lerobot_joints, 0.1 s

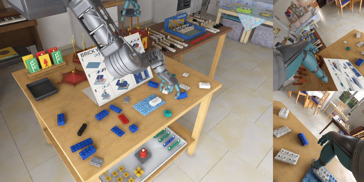R joints 8 40 -39 87 2 -84 111, 431 -405 62, -3 -1 -100, 25 -97 0, 80, tips 15 -1 124, 23 94 125, 6 94 125, -10 40 66. L joints 69 17 -84 112 34 -97 88, 457 -51 377, 0 0 -100, -100 0 0, 96, tips 15 12 123, 21 -106 124, 4 -106 125, -13 -107 122. Torso joints 539. Base. Camera -259 -931 747, 51 59 -62, 76 -65 0
{"right_j1.pos": 8.2, "right_j2.pos": 40.0, "right_j3.pos": -39.0, "right_j4.pos": 86.7, "right_j5.pos": 2.5, "right_j6.pos": -83.5, "right_j7.pos": 111.4, "right_grip.pos": 83, "right_thumb_x.pos": 14.6, "right_thumb_y.pos": -0.8, "right_thumb_z.pos": 124.2, "right_index_x.pos": 23.4, "right_index_y.pos": 94.4, "right_index_z.pos": 125.3, "right_middle_x.pos": 6.2, "right_middle_y.pos": 94.3, "right_middle_z.pos": 125.1, "right_ring_x.pos": -10.0, "right_ring_y.pos": 40.1, "right_ring_z.pos": 65.7, "left_j1.pos": 68.8, "left_j2.pos": 17.2, "left_j3.pos": -84.0, "left_j4.pos": 112.0, "left_j5.pos": 33.7, "left_j6.pos": -97.1, "left_j7.pos": 87.8, "left_grip.pos": 100, "left_thumb_x.pos": 15.1, "left_thumb_y.pos": 12.0, "left_thumb_z.pos": 123.1, "left_index_x.pos": 21.1, "left_index_y.pos": -105.7, "left_index_z.pos": 124.2, "left_middle_x.pos": 4.0, "left_middle_y.pos": -106.3, "left_middle_z.pos": 125.3, "left_ring_x.pos": -12.5, "left_ring_y.pos": -106.8, "left_ring_z.pos": 121.6, "t1.pos": 538.8, "forward.pos": 0.0, "left.pos": 0.0, "turn_left.pos": 0.0}

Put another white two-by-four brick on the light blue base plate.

{"right_j1.pos": 13.3, "right_j2.pos": 40.0, "right_j3.pos": -40.4, "right_j4.pos": 79.5, "right_j5.pos": 2.9, "right_j6.pos": -73.3, "right_j7.pos": 101.8, "right_grip.pos": 84, "right_thumb_x.pos": 14.7, "right_thumb_y.pos": -0.7, "right_thumb_z.pos": 124.2, "right_index_x.pos": 23.5, "right_index_y.pos": 94.6, "right_index_z.pos": 125.3, "right_middle_x.pos": 6.2, "right_middle_y.pos": 94.8, "right_middle_z.pos": 125.7, "right_ring_x.pos": -9.9, "right_ring_y.pos": 40.1, "right_ring_z.pos": 65.8, "left_j1.pos": 68.8, "left_j2.pos": 17.2, "left_j3.pos": -84.0, "left_j4.pos": 112.0, "left_j5.pos": 33.7, "left_j6.pos": -97.1, "left_j7.pos": 87.8, "left_grip.pos": 100, "left_thumb_x.pos": 15.1, "left_thumb_y.pos": 12.0, "left_thumb_z.pos": 123.1, "left_index_x.pos": 21.1, "left_index_y.pos": -105.7, "left_index_z.pos": 124.2, "left_middle_x.pos": 4.0, "left_middle_y.pos": -106.3, "left_middle_z.pos": 125.3, "left_ring_x.pos": -12.5, "left_ring_y.pos": -106.8, "left_ring_z.pos": 121.6, "t1.pos": 538.8, "forward.pos": 0.0, "left.pos": 0.0, "turn_left.pos": 0.0}
